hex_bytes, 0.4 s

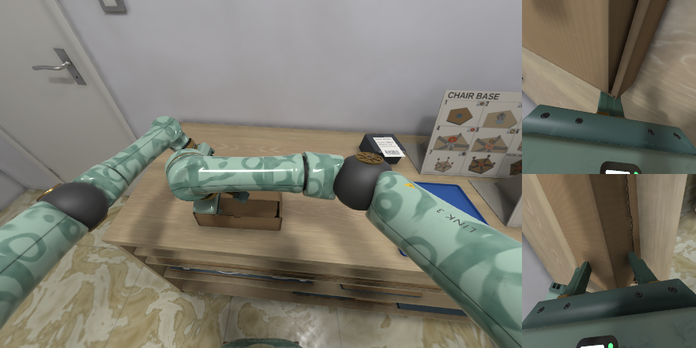R -116 445 316, 3 91 42, -5 42 -91, 68. L -159 513 459, 53 85 -3, -85 53 5, 0. Base. Head 0 48. Camera 566, 0 74 67, 100 0 0

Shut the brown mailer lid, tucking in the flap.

7F996185280080080062C7FD8077F1800800800FFF800800800800800
